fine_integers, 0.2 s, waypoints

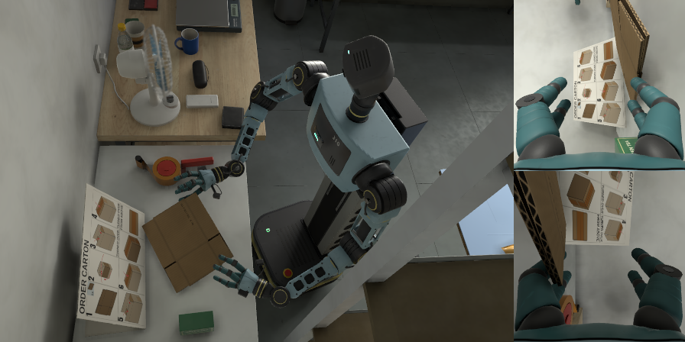R 560 -168 122, 100 7 1, -1 4 100, 89, tips 18 -53 131, 19 52 131, -19 52 131, -19 -52 131. L 529 160 118, 67 -74 -4, -1 4 -100, 86, tips 19 50 131, 19 -52 131, -19 -52 131, -19 52 131. Base. Camera 718 558 1489, -28 -44 -85, -91 39 10
56005,-16757,12151,11415,12749,12403,8873,1779,-5295,13129,1857,5197,13131,-1857,5208,13092,-1857,-5192,13138,52876,15989,11805,-6781,18311,-17525,8634,1909,5034,13132,1857,-5220,13106,-1857,-5215,13107,-1857,5196,13091,0,0,0

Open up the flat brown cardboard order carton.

55760,-15918,12174,11927,12379,12395,8776,2271,-5204,13125,1857,5191,13138,-1857,5229,13089,-1857,-5165,13093,53107,15073,12063,-6355,18368,-18320,7240,2109,4333,13332,1857,-5257,13162,-1857,-5257,13162,-1857,5252,13144,-17,-10,-2
